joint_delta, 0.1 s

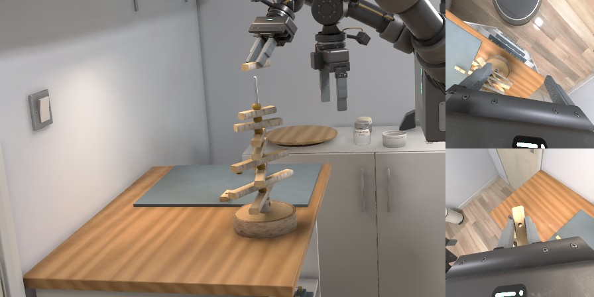R joints 118 0 -79 89 -65 -1 -48, 527 166 412, 40 59 -71, 83 -56 0, 24. L joints 146 42 -109 139 -71 42 -153, 342 260 322, 0 0 -100, -34 94 -1, 110. Torso joints 743. Base. Camera 268 1805 611, 21 -95 -24, -98 -19 -8

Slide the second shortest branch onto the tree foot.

R503475496472503500497476 L500502499501499500499500
